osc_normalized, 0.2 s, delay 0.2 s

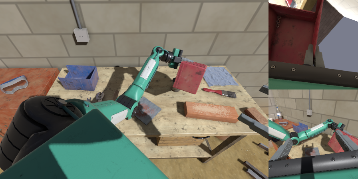R 480 -30 450, 11 99 -7, 98 -10 19, 110. L 816 264 268, 58 -79 -19, 44 12 89, 3. Camera 114 56 720, 49 48 -73, 69 -72 0

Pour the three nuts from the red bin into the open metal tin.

[0.000, 0.000, 0.000, 0.000, 0.000, 0.000, -1.00, -0.020, 0.065, -0.007, -0.104, -0.029, 0.004, 1.00]
